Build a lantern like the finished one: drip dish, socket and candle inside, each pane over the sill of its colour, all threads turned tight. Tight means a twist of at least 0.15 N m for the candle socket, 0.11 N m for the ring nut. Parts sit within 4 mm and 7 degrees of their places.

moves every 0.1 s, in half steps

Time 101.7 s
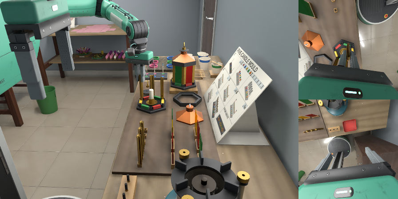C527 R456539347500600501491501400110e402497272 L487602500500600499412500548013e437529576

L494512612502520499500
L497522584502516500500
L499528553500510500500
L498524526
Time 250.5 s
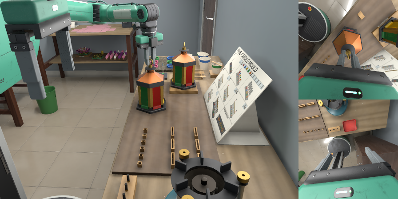C527 R456539347500600500491500400110e402497272 L499588510500600500587500549009e433539577

hold
L498498500500504500500
L498498500500524500500e504494499
L498498500500548498500
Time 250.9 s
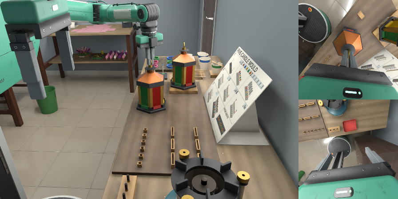C527 R456539347500600500491500400110e402497272 L499588510500600500591501542005e433538577

L498498501500578498500
L498500501502600499500
L498500500502608499500
L498500500502610499500
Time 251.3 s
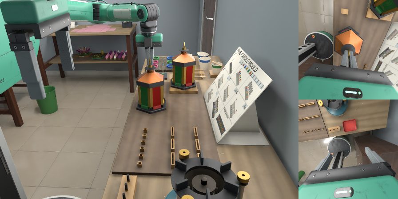C527 R456539347500600500491500400110e402497272 L498588510500600500597500476005e433538577

L498500500500612498500e502494500
L500500500500610498500
L500500502500612498500
L498500501501612496500
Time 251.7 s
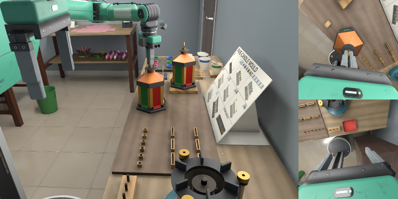C527 R456539347500600500491500400110e402497272 L499588510499600500547500411005e434537577

L498500500501610496500e502490500
L498500500500610498500
L500500500500612498500
L500500500501614496500
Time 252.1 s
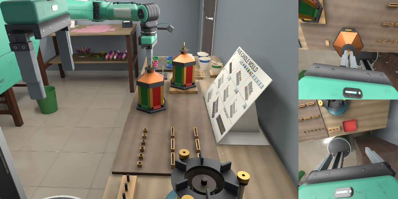C527 R456539347500600500491500400110e402497272 L498588510499600500466500406005e434535577

L500500500501614496500
L498500500499612498500
L498500500499612498500
L498500500500610498500e500494502
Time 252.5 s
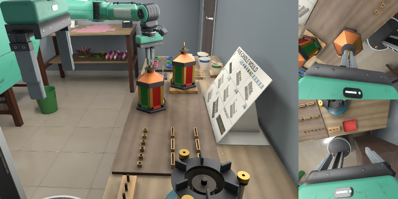C527 R456539347500600500491500400110e402497272 L499588510499600500407499463005e434535577

L498500500500612498500
L498500500499610498500
L498500500499612498500
L498500500500612500500
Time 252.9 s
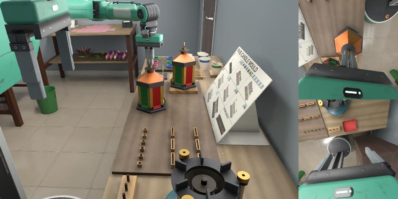C527 R456539347500600500491500400110e402497272 L499588510500600501410500544005e434535577

L498500500500612500500
L498500500500612498500e500492502
L498500500500612498500
L498500500500610500500
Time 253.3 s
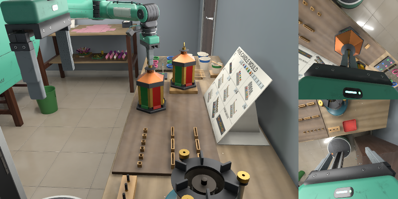C527 R456539347500600500491500400110e402497272 L499588510500600500473500596005e434533577

L498500500500610500500
L498500501500608498500
L498500501500588498500
L498500500500566498500
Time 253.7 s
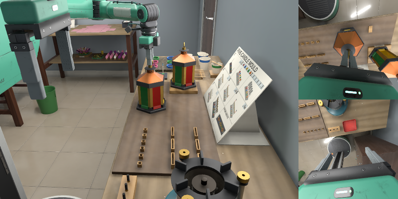C527 R456539347500600500491500400110e402497272 L499588510500600500547500588005e434533577

L498500500500534498500
L498500500500512500500
hold
hold
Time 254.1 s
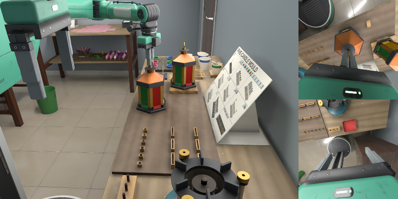C527 R456539347500600500491500400110e402497272 L499588510500600500560500580005e434534577

L498500501500498498540
hold
L498500500500500500500
hold
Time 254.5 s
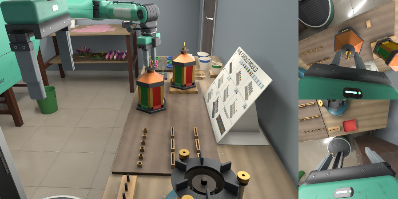C527 R456539347500600500491500400110e402497272 L499589510500600500560500580045e434534577

L498498500500496500500
L498496501500476500500e502494500
L498498501498452500500
L498498500498424500500
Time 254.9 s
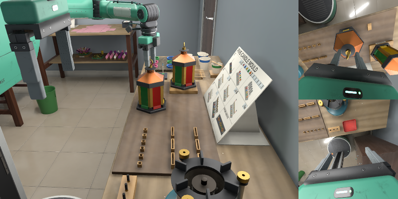C527 R456539347500600500491500400110e402497272 L499589511500600500545500589045e434533578

L498498500500400500500
L498498500500390500500
L498498500498388500500
L498498500498388500500e502500499
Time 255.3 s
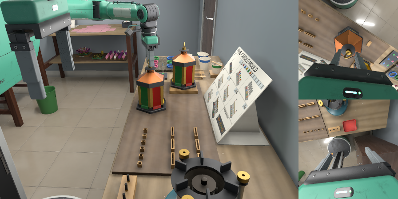C527 R456539347500600500491500400110e402497272 L499589510500600500467500595045e433534577

L498498500500390502500
L498498500500388502500
L498500500500390500500
L498500500500388500500
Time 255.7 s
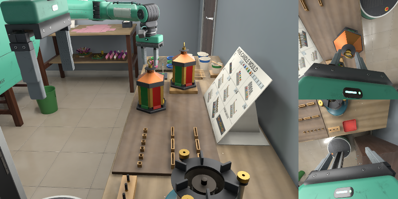C527 R456539347500600500491500400110e402497272 L499589510500600500408500539045e434535577

L498498500498390500500e502500499
L498498501498388500500
L498498501498388500500
L498498500498388501500
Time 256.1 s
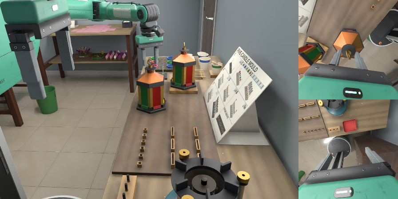C527 R456539347500600500491500400110e402497272 L499589511500600500409500459045e433535577

L498498500500388502500
L498498500500390502500e505500497
L498498500498388500500
L498498501498388500500
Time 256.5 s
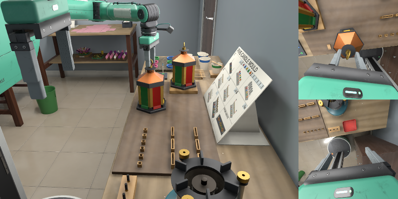C527 R456539347500600500491500400110e402497272 L499589510500600500470500405045e434535577

L496500501500388500500
L498498500500388500500
L498498500498388500500
L498498500498388501500e502502499
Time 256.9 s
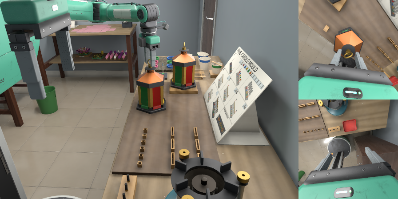C527 R456539347500600500491500400110e402497272 L499589510500600500551500414045e433537577

L498498500498390501500
L498498500500390500500
L498498500500388500500
L498498500498388500500e502500499
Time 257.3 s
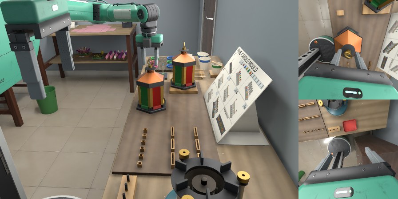C527 R456539347500600500491500400110e402497272 L499589510500600500598500480045e434538577

L498500500498392500500
L498498501500412500500
L496498501500436500460
L498498500500466500460
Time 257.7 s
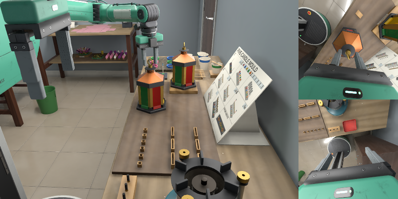C527 R456539347500600500491500400110e402497272 L499589511500600500590500544032e433538577

L498498500500490500468
hold
L498498500500504500500
L498498500500524498500
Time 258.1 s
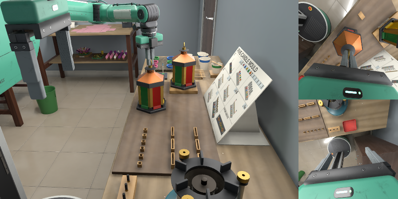C527 R456539347500600500491500400110e402497272 L499589511499600500588500548005e434538577

L498498500500548498500
L498498500500578498500
L498498500500600498500
L498498500500608498500e502492500
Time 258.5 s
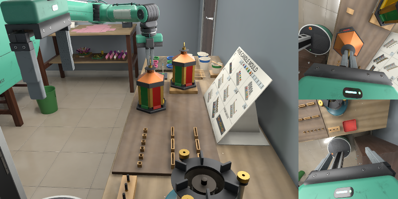C527 R456539347500600500491500400110e402497272 L499589510500600500600500496005e433538577

L498498500502610499500
L498498500502612499500
L498500500500612498500
L498500501500612498500
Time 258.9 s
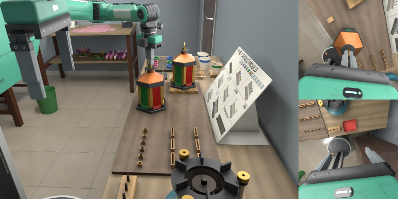C527 R456539347500600500491500400110e402497272 L499589510500600500564500423005e433537577

L498500501502612499500e504492499
L498500500502612499500
L500500500500612498500
L498500501500612498500
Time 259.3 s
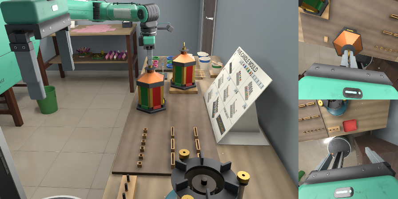C527 R456539347500600500491500400110e402497272 L499589510499600500485500401005e434536577

L498500501500610498500
L498500500500610498500
L498500500500610498500e502492500
L500500500500612498500
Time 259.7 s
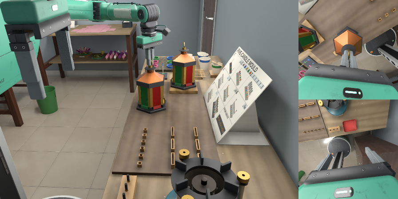C527 R456539347500600500491500400110e402497272 L498589510499600501417500444005e434535577

L500500500499612498500
L498500500499610498500
L498500500500612498500
L498500500500612498500
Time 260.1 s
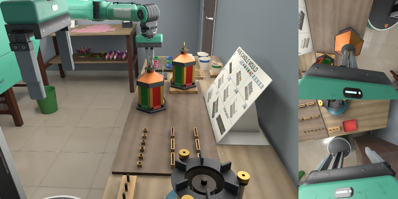C527 R456539347500600500491500400110e402497272 L499589510499600501403499525005e434535577

L498498500500612498500
L498498500499612498500e497492503
L498498500500612498500
L498500500500612498500
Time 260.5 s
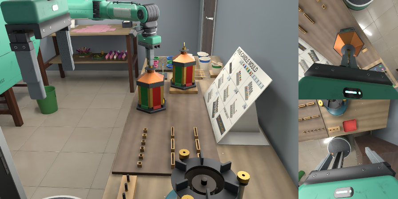C527 R456539347500600500491500400110e402497272 L499589510500600500453500588005e434534577

L498500500500614500500
L498500501500612498500
L498498500500608498500
L498498500500588498500e505494497
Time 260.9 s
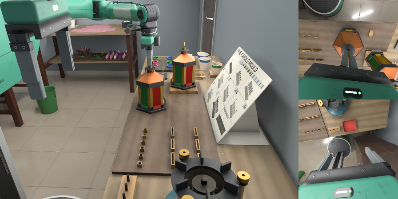C527 R456539347500600500491500400110e402497272 L498589510500600500534500594005e434534577

L498500500500564498500
L500498502500534498500
L498500500500512500500
hold
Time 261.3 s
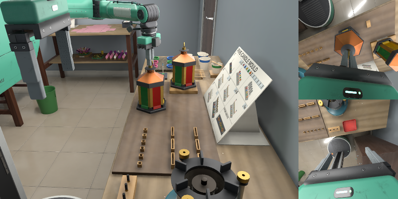C527 R456539347500600500491500400110e402497272 L499589511500600500560500580005e434533577

L498498500
hold
L498498500500500498540
hold
hold
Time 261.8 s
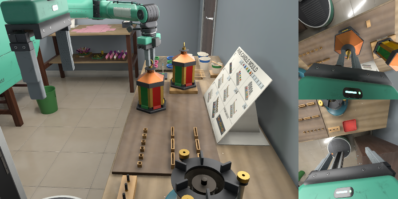C527 R456539347500600500491500400110e402497272 L499589510500600500560500580032e434533577

hold
L498500501500496500500
L498500500498478500500
L498498500498454500500
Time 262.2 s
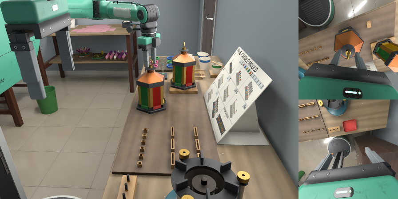C527 R456539347500600500491500400110e402497272 L499589510500600500555500584045e434533577

L498496500500428500500
L498498500500406500500
L498498500498398500500
L498498501498396501500e502500499
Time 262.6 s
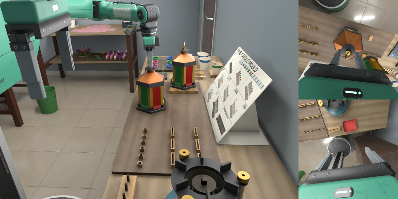C527 R456539347500600500491500400110e402497272 L499589510500600500493500600045e434534577

L498498501500396502500
L498498500500396500500
L498500500500394500500
L498498500498394500500
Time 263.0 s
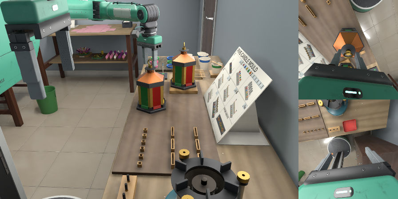C527 R456539347500600500491500400110e402497272 L499589511500600500425500566045e434535577

L498498500498396500500e502498499
L496498501500396502500
L498498500500394502500
L498498500498396500500
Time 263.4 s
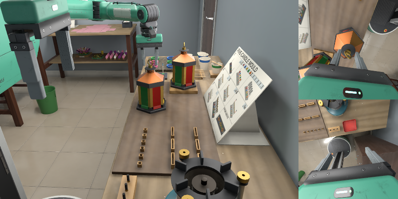C527 R456539347500600500491500400110e402497272 L499589510500600500400500493045e434535577

L498498500498398500500
L498498501500400500500
L498498500500418500500e507500496
L498500500500440500460
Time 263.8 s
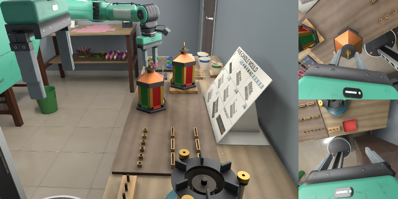C527 R456539347500600500491500400110e402497272 L499589510500600500429500430045e434536577

L498498500498468500460
L498498500498490500468
hold
hold
hold
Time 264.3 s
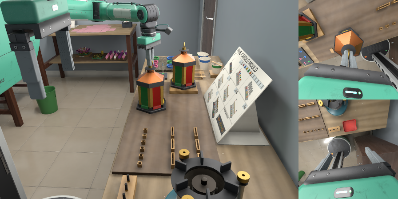C527 R456539347500600500491500400110e402497272 L499589510500600500440500420005e433535577

L498498500500504500500
L498498500500516500500
L498498500500532500500
L498498500502552500500
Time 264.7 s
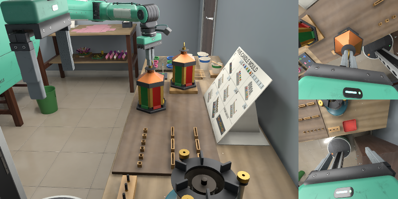C527 R456539347500600500491500400110e402497272 L499589510500600500427500431005e433535577

L496498499502564500500
L498498501500558500500
L498498501500542498500
L498500501502528499500
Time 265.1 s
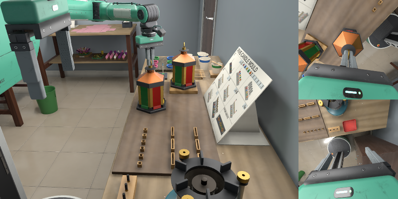C527 R456539347500600500491500400110e402497272 L499589511500600499407500464005e433535577

L498500500502520500500
L498502500500518500500
L498504500502516499500
L498504501502516499500
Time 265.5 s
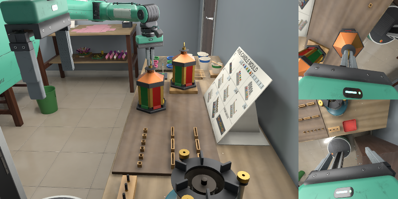C527 R456539347500600500491500400110e402497272 L499589510500600499403500477005e434536577

L498506501502516499500
L498506501502516499500
L498506501502516499500
L498506501502516500500
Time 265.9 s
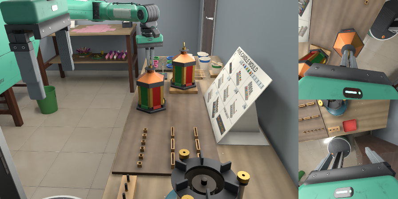C527 R456539347500600500491500400110e402497272 L499589510500600499401500489005e433535577

L498506501502516500500
L498506501502516499500e502494500
L498506501502516499500
L498506501502512499500
